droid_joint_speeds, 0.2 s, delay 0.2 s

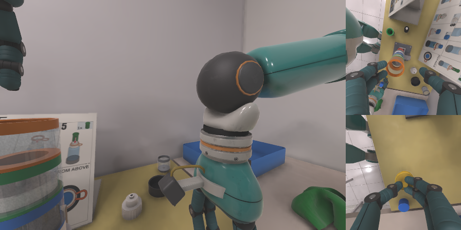R joints 97 53 -88 129 81 -75 83, 333 -95 79, 0 1 -100, 97 26 1, 2, tips 0 -10 146, 12 11 147, -12 9 147. L joints 121 74 -72 125 -60 94 109, 343 159 324, 0 0 -100, 86 51 0, 67, tips 0 43 145, 12 -42 146, -12 -42 147. Torso joints 454. Base. Camera 197 -13 285, 99 -13 -7, -13 -99 0

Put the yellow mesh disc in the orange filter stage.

[0.61, -0.22, 0.26, -0.22, 0.66, -0.19, 0.09, 1.00, 0.000, 0.000, 0.000, 0.000, 0.000, 0.000, 0.000, 0.000, 0.000, -0.03, 0.58, 0.00, -0.20, -0.02, 0.23, -0.02, 0.46, 0.000, 0.000, 0.000, 0.000, 0.000, 0.000, 0.000, 0.000, 0.000, -0.016, 0.000, 0.000, 0.00]
